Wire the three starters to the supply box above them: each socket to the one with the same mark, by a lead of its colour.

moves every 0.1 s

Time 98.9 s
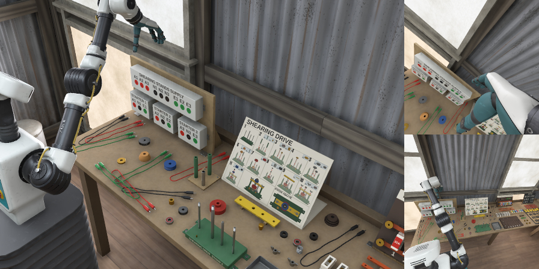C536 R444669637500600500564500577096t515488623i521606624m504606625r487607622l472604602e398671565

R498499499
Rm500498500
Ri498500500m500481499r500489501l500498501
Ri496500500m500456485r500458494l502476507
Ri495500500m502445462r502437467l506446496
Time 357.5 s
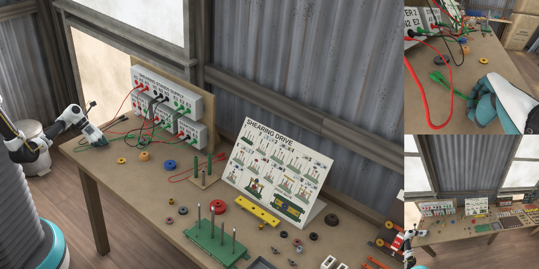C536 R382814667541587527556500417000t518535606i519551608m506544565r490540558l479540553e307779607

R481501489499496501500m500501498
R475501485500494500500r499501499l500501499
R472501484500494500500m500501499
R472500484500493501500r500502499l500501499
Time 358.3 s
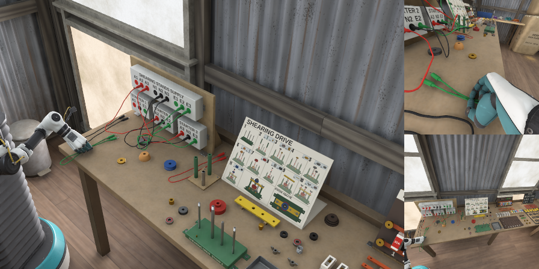C536 R363814656536587533568500427000t518535606i519551608m506545563r490543556l478542551e293779587

R478500488499495500500
R487500493t500507497
R494499498i498494496
hold
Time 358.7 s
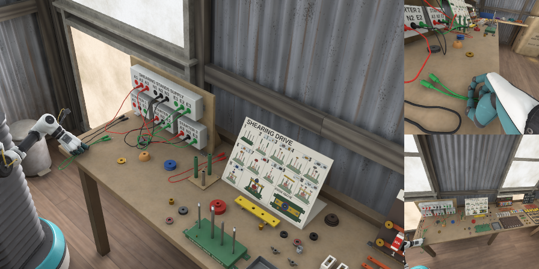C536 R357814653535587534571499430000t519536606i523550608m506545563r490543556l478542551e287778583

hold
hold
hold
hold
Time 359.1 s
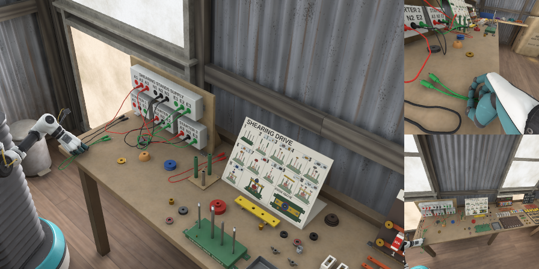C536 R357814653535587534571499430000t518536606i522550608m506545563r490543556l478542551e287778583

hold
hold
R500495501t500506497i498495496m500500501r500500501l500499501
R501490502t500503498i498500498m500499505r500499504l500500503
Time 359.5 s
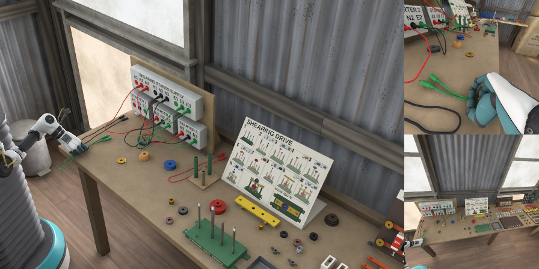C536 R357813653534587534571499430000t517536606i521551608m506545563r490543557l478542551e287778583

R503486504t500499500i497507500m500498508r500498508l501498506
R503486504t501498500i498509500m500500506r500499505
R504488504i498508501m500500506l500499503
R506489504499501500500t500496500i499506500m500500505r500500502l500500502
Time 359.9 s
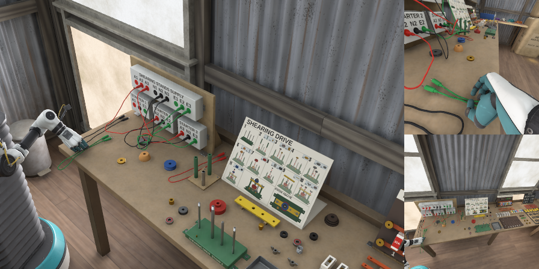C536 R359809654534587534571499430003t518534606i518560608m506544572r490541563l478540557e290778584

R508490505499502499500t499485501i498515500
R509492505499502499500t497480507i497524510l500500502
R510494505499502499500t497482509i498519509r500500502
R511496505499503499500t498487508i499512507
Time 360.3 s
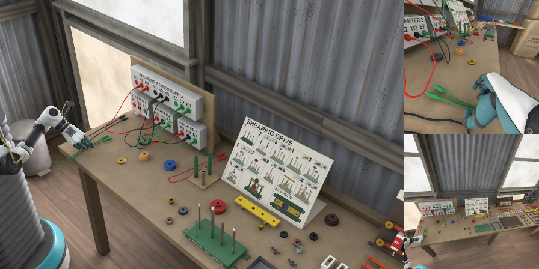C536 R362806656536587532569498428032t515516613i515581616m506544574r490541565l478540559e295779587

R511496505499503499500t499493504r500499501l501499501
R511497505498503499500t499496502
R512496505498503498500
R511497504t501499501
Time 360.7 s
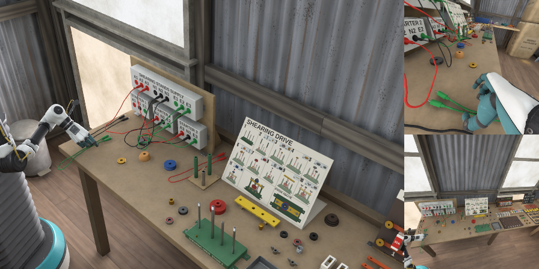C536 R368805657539587529566495425041t514509617i515585618m506544575r490540566l479539560e299779591

R511496504499502499500
R511496504498503499500
R511496505498503498500
R511497505499503498500
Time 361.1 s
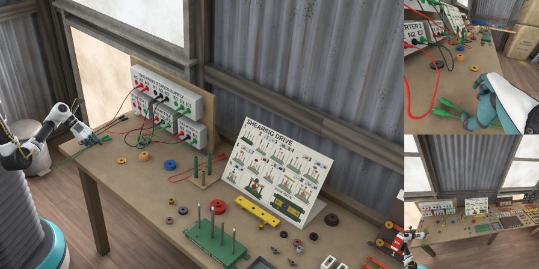C536 R373804659542587525563492423041t515508618i515585618m506544575r490540566l479539560e303779594

R511497505499503499500
R511496504499503499500
R510496504498502499500
R510497504498502499500
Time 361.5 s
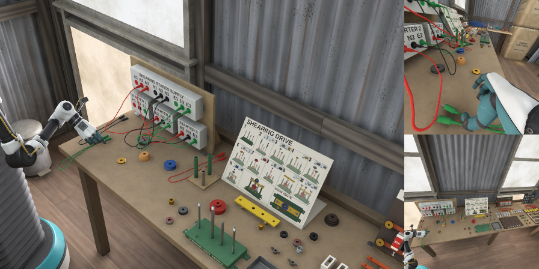C536 R377804660544587523560490421041t515508618i515585618m506544575r490540566l479539560e307779598

R506497503
R502498501500501499500
hold
hold
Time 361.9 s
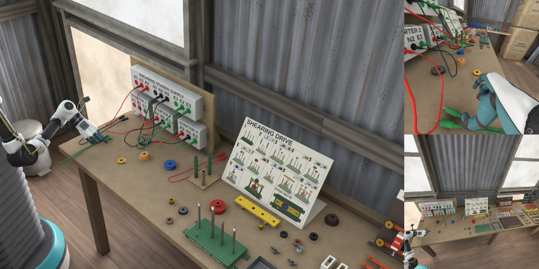C536 R379803660545587521559489420041t515508618i515585618m506544575r490540566l479539560e308779600

hold
hold
R505501506500502500500
R511503510500504501500
R513506511500504501500
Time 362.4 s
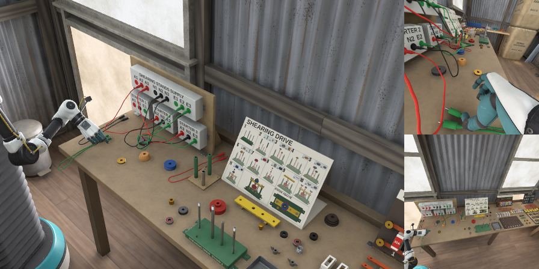C536 R381804662545587520557490418041t515508618i515585618m506544575r490540566l479539560e309779603

R510508509500503500500
R506509506500502500500
R503509503t500502496i500498496
R504508499500500499500t500503500i500497500m500500499
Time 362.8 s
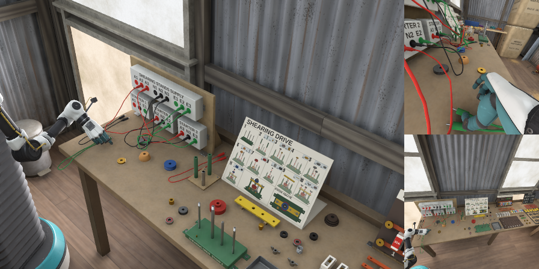C536 R385808665545587519554490417040t515509617i515584617m506544575r490540566l479539560e310779608

R505507496499500499500t500507499i500493499m500500497r500501498l500500498
R506506494i500495500r500500497l500500497
R506506494499500499500m500500497
R504505495499500499500i500498499m500500497r500500497l500500498
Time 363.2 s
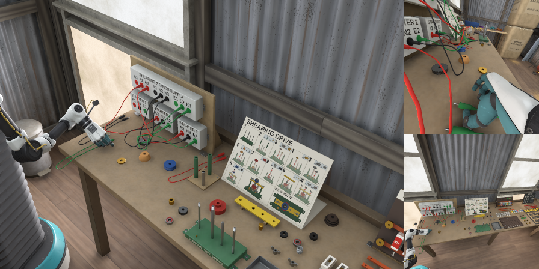C536 R387811663546587518554489417032t516515615i515578616m506544571r490540563l479539557e311778607

R502505497498500499500t499503499i500498499m500500497r500500497l500501498
R501505499t498504499i500497499m500500497l501501498
R500505500t498505499i501497499m500500497r500501498l501501498
R498504501497500499500t498505499i501496498m500500497r500501498l500501498
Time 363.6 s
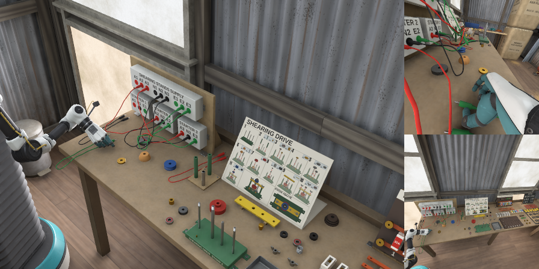C536 R388812663547586518554487417028t518517614i516575615m506544568r491540560l479540555e311778607

R497503501t497503499i500499498m500500497r499501498l500500498
R497502502497501499500t497505499i500497498m500501498r499501498l500501498
R497501501497501499500t497502499i500499498m500501498r500501498l500501498
R496501502497500499500t497504498i500496497r500501498
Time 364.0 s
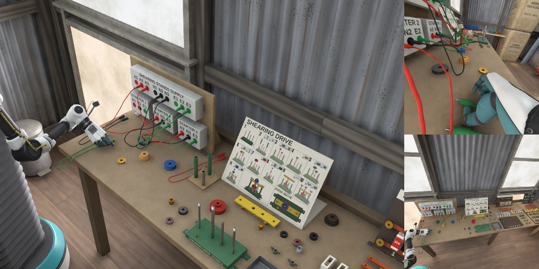C536 R388812663548586515553484417022t518521612i516572612m506545564r490542558l479541552e309779609

R496502501499500500500t497501498i500499498m500501498r500501498l500501499
R497503501503500502500t499508492i502492493
R497504501507500505500t499505494i501495495r500501499l500500499
R498505501510500506500t500509495i502491495
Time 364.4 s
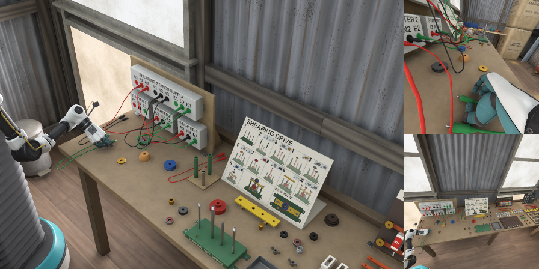C536 R387814664546587518554489417012t518528605i518565606m506545563r490543556l478542551e309779608

R498504501510500506500t500507498
R499502500506500504500i501495499
Rt500505499i500496500
Rt500505499i500496500
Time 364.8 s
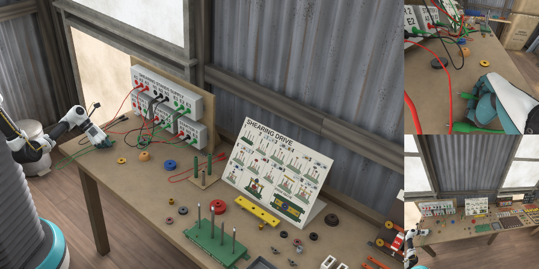C536 R386815664541587526554500416003t518535603i519560604m506545563r490543556l478542550e311778605

Rt500505499i500495499
Rt500506499i501494499
Rt500507498i501493498
Ri501492498
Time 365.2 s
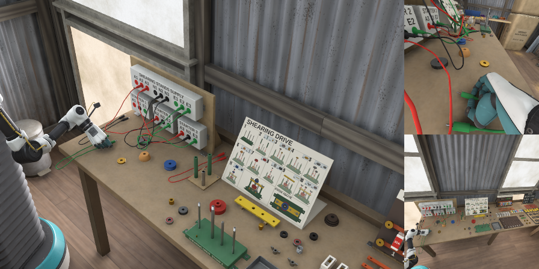C536 R386815664541587526554500416001t518536604i519559606m506545563r490543556l478542550e311778605

Rt500508497
hold
hold
R498489500
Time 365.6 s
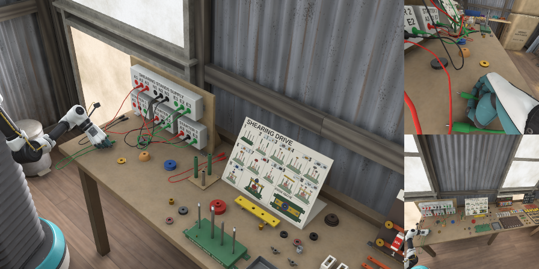C536 R386814664541587526554500416001t518536605i519558606m506545563r490543556l478542550e311778605

R498477498
R500467496501499499500t501506497
R503463494502499498500t501503499i501496498
R512456489503499496500t500502499i500497498
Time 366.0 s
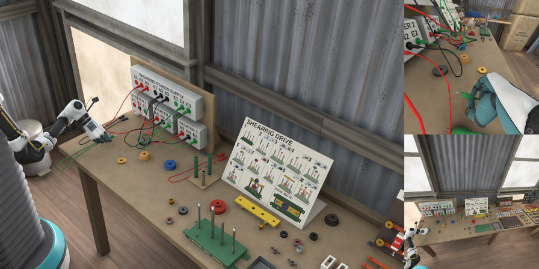C536 R387804663542587528555500416001t518536605i518558607m506545563r490543556l478542550e316775600

R520452485503499494500i501497498
R522458486503500495500
R521468491502501496500t500504499i501496499
R519473494502502497500
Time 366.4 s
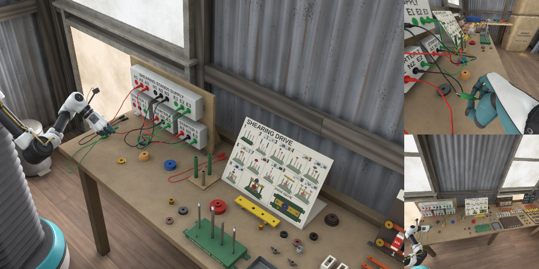C536 R394789658546583531555500417002t518535606i519558607m506545563r490543556l478542550e332762590

R520474495502502497500
R521475495501503497500
R522476496501504498500
R523477496501504498500
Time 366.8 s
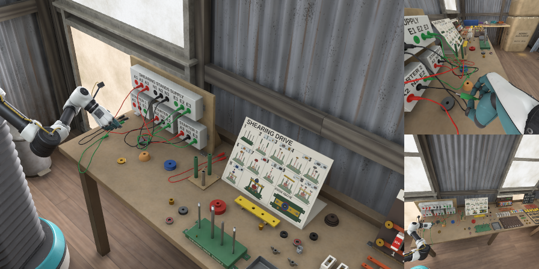C536 R404778655551580531552500414002t518535606i519558607m506545563r490543556l478542550e343748586

R524477496500503498500
R524478496499503498500
R525479497499503499500
R525480497499503499500
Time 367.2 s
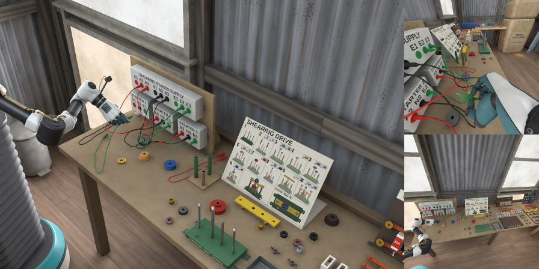C536 R415770653555579528548498412002t518535606i519558607m506545563r490543556l478542550e352734586

R526480497498503499500
R526481498497502499500
R527483498497502499500t501505498i500495497
R528483497496501499500t501506497i501494496
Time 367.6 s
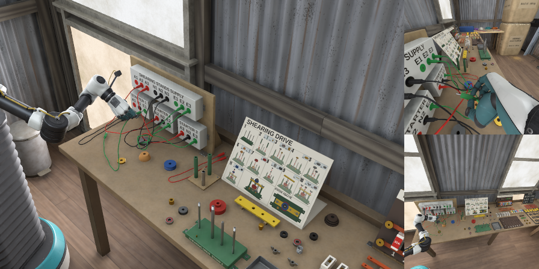C536 R426763652556579524545495411002t518535606i519558607m506545563r490543556l478542550e353736591

R530484497495500500500t501507497i501493496
R537484496491495500500t501506498i501494497
R542486496488491501500t501507497i501493496
R541489495486487502500t501508497
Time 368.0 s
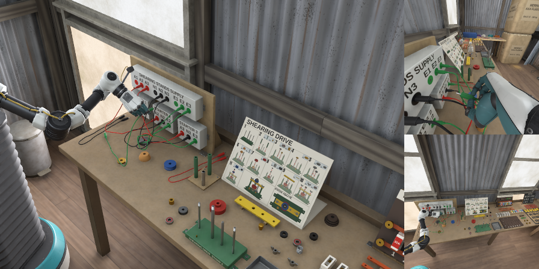C536 R439758650554582519548488413001t518536606i518558607m506545563r490543556l478542550e353740602

R536494497487486502500t501509496i502491495
R534497503489487501500t501510495
R533499511492490501500i502490494
R528500517495494500500
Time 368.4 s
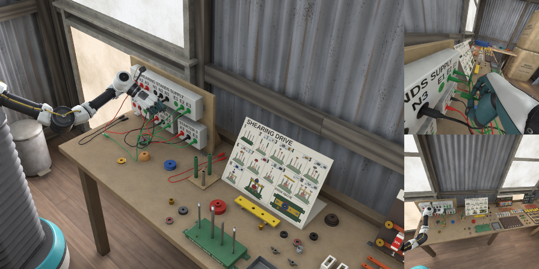C536 R456756650548587514564476427001t518536606i519558607m506545563r490543556l478542550e353741615

R520501519497497499500
R510500514
hold
Rt501508496i502492495
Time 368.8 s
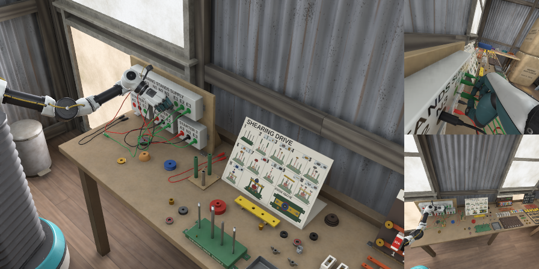C536 R462757656547587513566474430001t518536606i518558607m506545563r490543556l478542550e352739628

Rt500505498i501494497
Rt500504498i501495497
hold
hold
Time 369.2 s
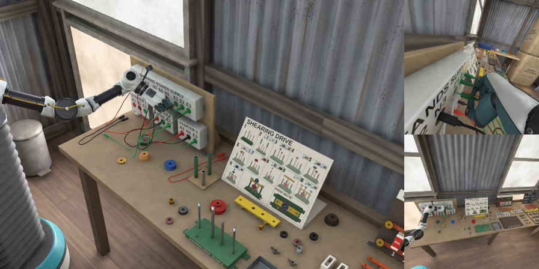C536 R462757656548587513566474430001t518536606i518558607m506545563r490543556l478542550e352739628

R497497499
R497497498
hold
hold
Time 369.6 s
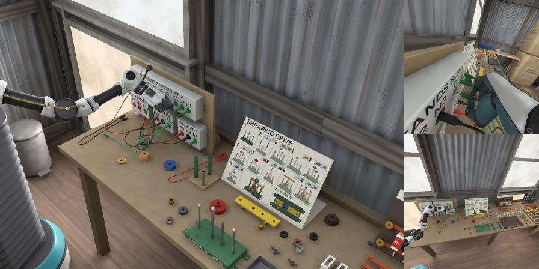C536 R462757656548587513566474430002t518535606i518558607m506545563r490543556l478542550e352739627

hold
R499498498501499499500
R500498498503498498500
R500498498504497497500
R500497498503497497500
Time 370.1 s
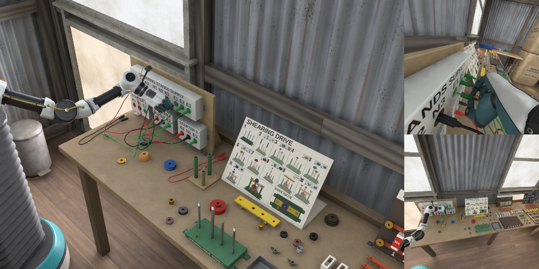C536 R462757656550585517567474430002t518535606i518558607m506545563r490543556l478542550e353740624

R500497499502498498500
R500497500
R500498502
R500498503
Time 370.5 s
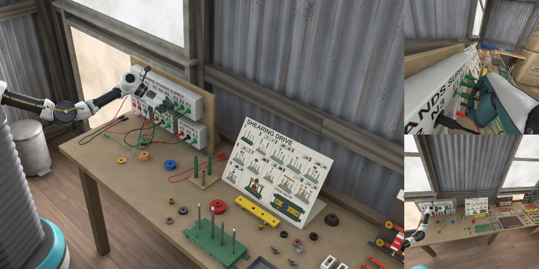C536 R463757656551584519568474431002t518535606i518558607m506545563r490543556l478542550e353740623

R500498503
R500498501
hold
R499498500
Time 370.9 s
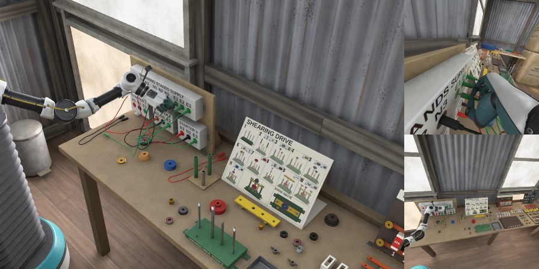C536 R464757657551584519568474431002t518535606i518558607m506545563r490543556l478542550e353740625

hold
hold
hold
R499498501t501507497i501492496m500499501r500500501l501500501
R499497502t502513493i503488492m500499502
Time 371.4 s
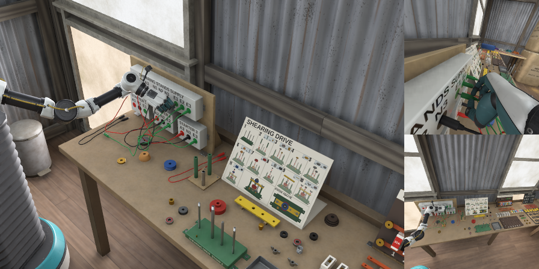C536 R464757657551584519568474431002t518535606i518558607m506545563r490543556l478542550e353740625

R500497504t503519489i504483488
R500497505t503521487i504481486m500501500
R501498505t504523485i505479484m500500499r499500499
R501498505t504525483i506477482m500500499
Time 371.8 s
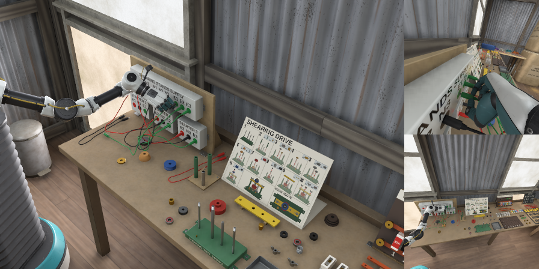C536 R464757658551584519568474431000t518536606i519558607m506545564r490543557l479542551e352739628

R501497506
R501497507i506477481
R501498507l500500499
R501498508
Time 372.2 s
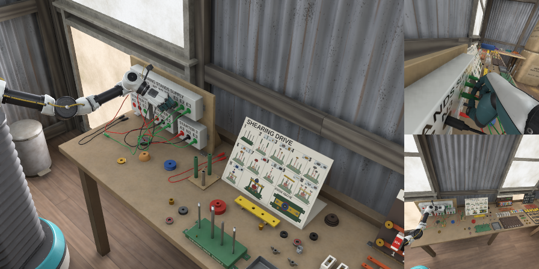C536 R465757658551584518568474431000t517537606i518559607m506545563r490543556l478542551e352738630

R502498509
R502498510
R502498509
hold
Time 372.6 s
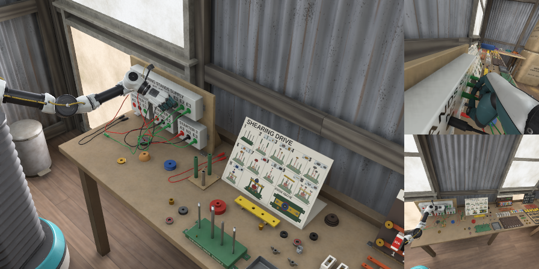C536 R466757660551584518567474431000t516537605i518559608m506545563r490543556l478542551e352737633

hold
R499497502t506522486i506477482
R498498499t505518490i505480485m500500499
R497498498t505515492i504483488
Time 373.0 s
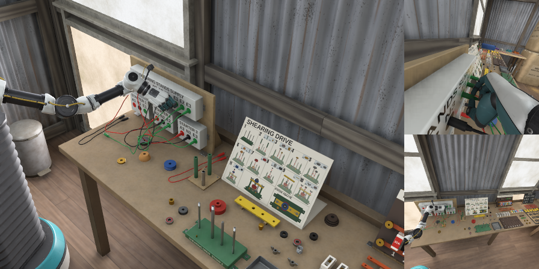C536 R466757659551584519568474431000t516537606i518559608m506545563r490543556l478542551e352738631

Rt503511495i503487492
Rt501504498i501495497m500500501
R497497499t499499500i500501500m500500501
R490496492t499497500i499503500
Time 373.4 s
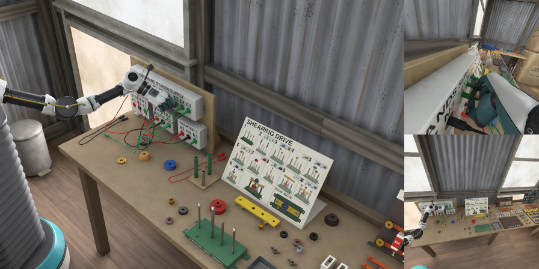C536 R465757659551584519568474431000t517537606i518559608m506545563r490543556l478542551e353738630

R482495483501501500500t499499500i500501500
R472494480503505500500t500497500i500502500
R467494482506508501500t500491501i499508500m500499505r500500503l500498504
R462495488509512502500m500498507r500499504l500499503
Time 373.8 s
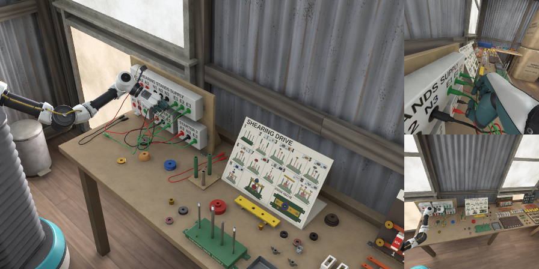C536 R458756654552583519565476428005t516534606i518562608m506545563r490543556l478542551e353741613

R459497493511514502500m500499507r500498507l501498506
R452503497512513502500t501497500m500500506r500499504l501499503
R447510500511510501500r500501503
R452513501508506501500r500500502l500500502
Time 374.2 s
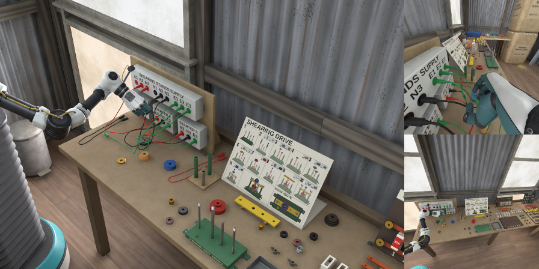C536 R438757652554581523551491414016t517526607i517569608m506543573r490541562l478539556e354737596

R462512502506503501500m500500501
R469511504504501501500r500500502
R471511505503500501500m500500501r500500502l501500502
R471513505503499501500e506474490
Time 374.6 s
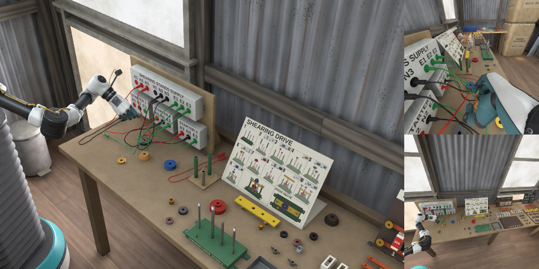C536 R424763653555579527548496413016t517525607i517569608m506543574r490541565l478539558e355727588

R471514505r500499501e501484491
R472515504502498501500e499497494
R473516504501497501500e495509494
R475515504501496501500e490522494
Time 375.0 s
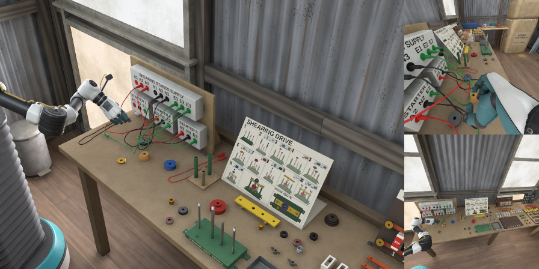C536 R413769654554579531551499414016t517525607i517569608m506543574r490540566l479539560e355724585

R475518503500496502500
R476518504500495502500
R474519504499494501500
R467526505498491501500
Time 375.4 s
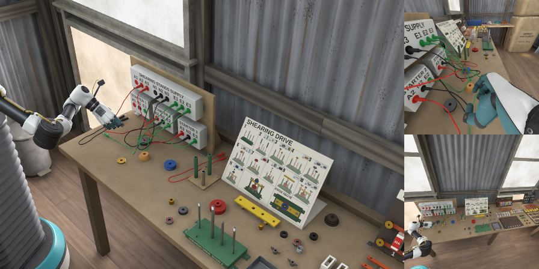C536 R403777656550580534557500418016t517525607i517569608m506543574r490540566l479539560e348739582

R461533507498487503500
R464534507497484503500
R472528507497482502500
R480522507497481502500
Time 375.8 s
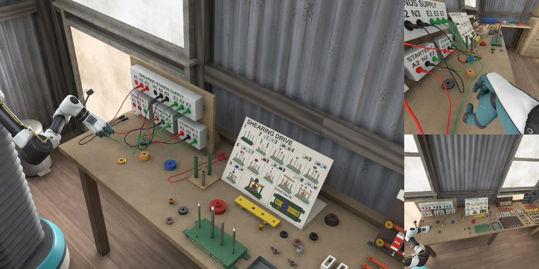C536 R389790658539583540572499431016t517525607i517569608m506543574r490540566l479539560e334755579

R486517507497481502500
R490515507497481502500
R490515508498480502500
R490514508498481502500
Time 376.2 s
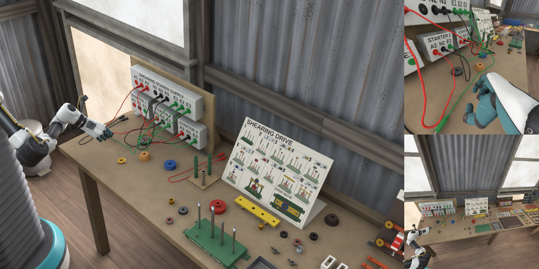C536 R384797661525585546588499453016t517525607i517569608m506543574r490540566l479539560e333751572

R490514508497481502500
R491514509498481501500
R492514512498481501500
R494513515499481501500
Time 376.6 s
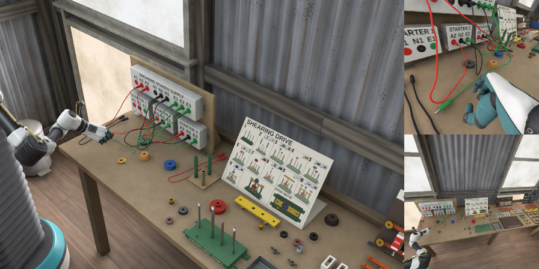C536 R380804664511587547598500478016t517525607i517569608m506543574r490540566l479539560e334748569

R496511517500482500500
R497509515500485500500
R498506512500489500500
R498503507500494500500
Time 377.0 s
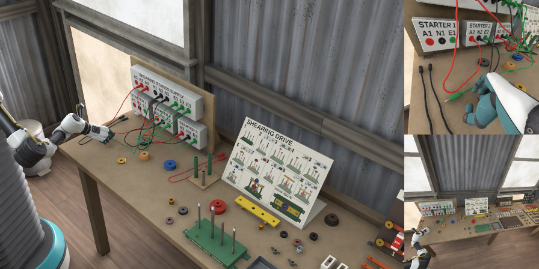C536 R379808670500588548600500500016t517525607i517569608m506543574r490540566l479539560e332750570

R499500503
hold
hold
hold
hold
